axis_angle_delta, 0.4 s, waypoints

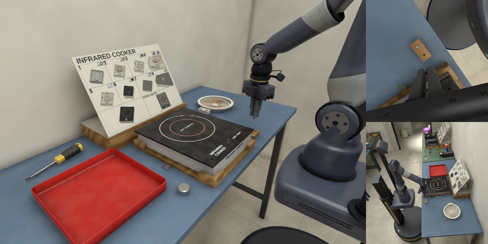R 332 -43 102, 0 1 -100, -94 35 1, 8. Base. Camera 43 746 466, 56 -69 -45, -78 -63 0

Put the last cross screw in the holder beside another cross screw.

position: 0.0 -1.2 -3.5; rotation: -0.01 0.01 -1.00 47.3; gripper: 0.0
base: 0.0 0.0 0.0
